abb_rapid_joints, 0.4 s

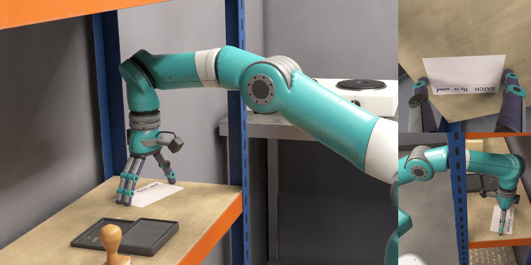R joints 56 55 42 -31 100 -115, 355 -434 957, 0 0 -100, 88 47 0, 106, tips 0 -70 119, 10 70 120, -10 70 120. Torso joints 523. Camera 758 716 1380, -40 -88 -25, -91 42 -4
MoveAbsJ [55.9,54.5,41.9,-30.9,100.4,-114.7], vmax, fine, tool0;
g_MoveTo 105.9;
Set_thumb [0.0,-69.8,119.1];
Set_index [9.7,70.0,119.7];
Set_middle [-9.7,70.0,119.7];
Set_torso [522.9];

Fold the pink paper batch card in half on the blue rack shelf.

MoveAbsJ [55.9,54.8,41.7,-30.7,100.3,-114.7], vmax, fine, tool0;
g_MoveTo 88.9;
Set_thumb [0.0,-54.7,122.7];
Set_index [9.7,49.3,123.4];
Set_middle [-9.7,49.2,123.4];
